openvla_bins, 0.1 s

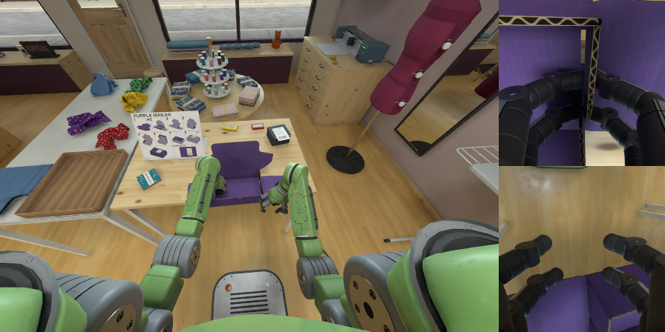R 93 192 772, -29 64 71, -95 -13 -28, 47, tips 18 -35 146, 18 28 145, -18 28 145, -18 -28 145. L -162 128 853, -1 50 86, -100 7 -6, 0, tips 19 10 146, 18 -3 138, -18 -6 141, -18 7 141. Base. Camera 774, 0 -61 -79

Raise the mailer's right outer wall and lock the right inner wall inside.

146 124 129 130 120 135 119 128 128 128 128 128 128 128 128 128 128 128 128 128 128 128 128 128 128 0 128 127 128 128 128 128 128 128 128 128 128 128 128 128 128
